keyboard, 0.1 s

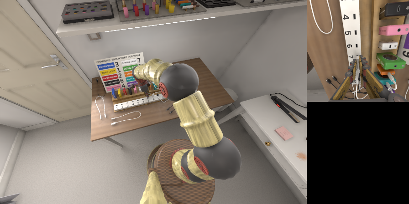R -50 740 507, 16 99 4, -25 0 97, 7. Base. Camera 826, 0 86 51, 100 0 0

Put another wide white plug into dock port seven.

> d1 f2 x7
